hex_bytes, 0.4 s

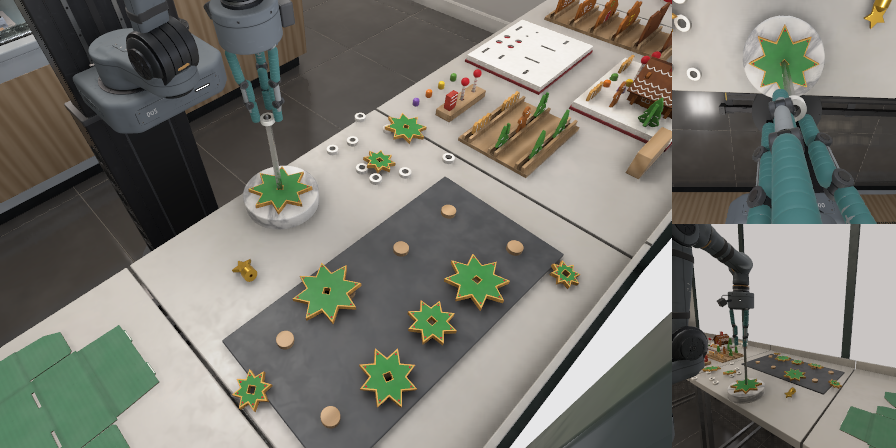R -141 495 682, 3 100 3, -1 3 -100, 30. Base. Camera 725, -3 77 64, 100 3 0

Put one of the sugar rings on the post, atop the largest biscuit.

7FF80483F800800800CA1800800800
